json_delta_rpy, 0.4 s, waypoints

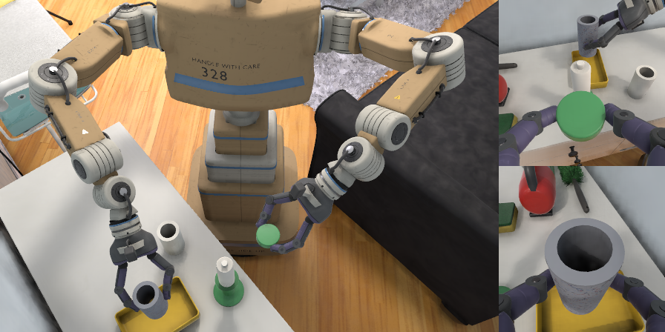R 678 -157 150, 73 31 -62, 38 -92 -1, 46, tips 0 -31 146, 0 31 147. L 566 84 245, 40 -69 -60, -86 -50 0, 39, tips 0 27 145, 0 -28 146. Base. Camera 874 51 1000, -53 -1 -85, -3 100 0

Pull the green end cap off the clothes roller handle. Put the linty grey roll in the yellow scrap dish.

{"right": {"position": {"x": 4.1, "y": -11.2, "z": -82.0}, "rotation": {"roll": 0.0, "pitch": -0.3, "yaw": -2.2}, "grip": 0.25, "thumb": {"thumb_x": 0.0, "thumb_y": 4.4, "thumb_z": 0.0}, "index": {"index_x": 0.0, "index_y": -6.1, "index_z": -1.0}}, "left": {"position": {"x": 0.0, "y": 0.1, "z": 0.0}, "grip": 0.19, "thumb": {"thumb_x": 0.0, "thumb_y": -31.0, "thumb_z": -13.5}, "index": {"index_x": 0.0, "index_y": 44.1, "index_z": -21.9}}}
